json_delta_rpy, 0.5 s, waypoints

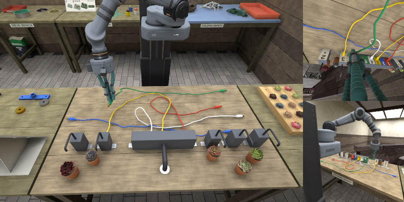R 525 -257 166, 30 8 -95, -81 55 -21, 12. Base. Camera 1082 -66 719, -69 2 -72, 3 100 0

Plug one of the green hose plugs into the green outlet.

{"arm": {"position": {"x": 54.9, "y": 133.4, "z": -54.0}, "rotation": {"roll": -20.8, "pitch": -11.1, "yaw": 23.1}, "grip": 0.00}}
